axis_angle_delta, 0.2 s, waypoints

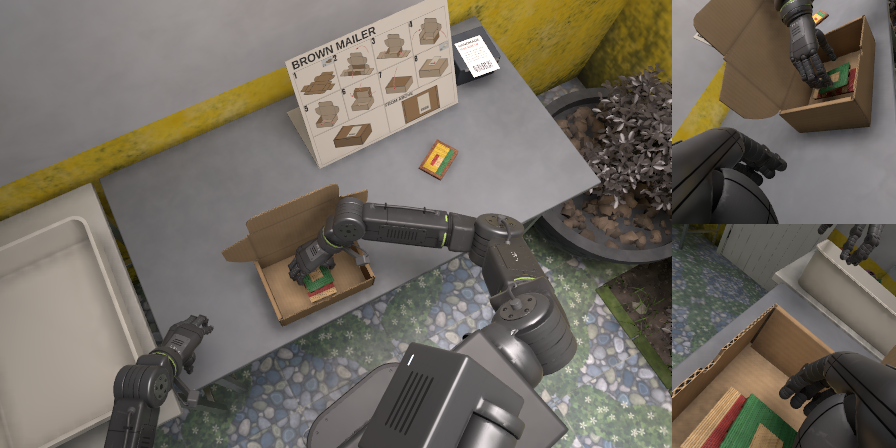R 444 -73 835, -8 2 -100, 24 97 0, 66, tips 12 -1 104, 18 77 105, 4 78 105, -10 78 102, -22 72 93. L 444 218 934, 0 0 -100, -53 85 0, 79, tips 13 7 104, 17 -83 106, 3 -86 106, -10 -86 102, -23 -82 89. Base. Camera 145 100 2050, 28 -22 -93, -62 -78 0

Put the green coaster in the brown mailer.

right position: -0.4 -0.3 5.2; rotation: 0.02 0.93 0.38 0.2; gripper: 8.1; thumb: 0.0 -0.9 -0.1; index: 0.0 0.8 0.0; middle: 0.0 1.0 0.0; ring: 0.0 1.0 0.0; little: -0.1 1.3 -0.5
left position: 0.0 -0.1 0.0; gripper: 7.9; thumb: -0.1 -0.1 0.0; index: 0.0 -0.2 0.0; middle: 0.0 0.0 0.0; ring: 0.0 0.0 0.0; little: -0.1 -0.2 -0.1
base: 0.0 0.0 0.0
